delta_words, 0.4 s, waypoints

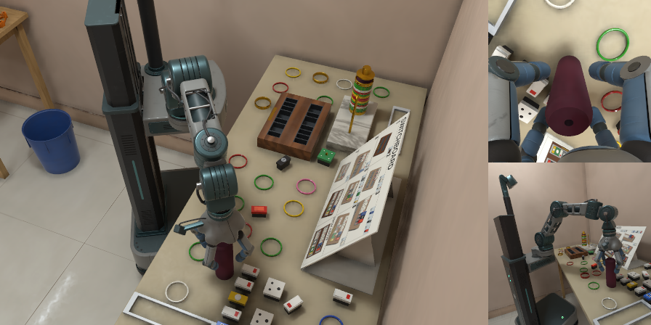R -56 1025 641, 0 100 0, 42 0 91, 71, tips 0 -45 157, 45 0 157, 0 45 157, -45 0 157. Base. Camera 1134, 0 74 67, 100 0 0

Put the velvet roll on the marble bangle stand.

R right 0 tipaway 0 close 25t500513500i487500500m500487500r513500500 B500500500
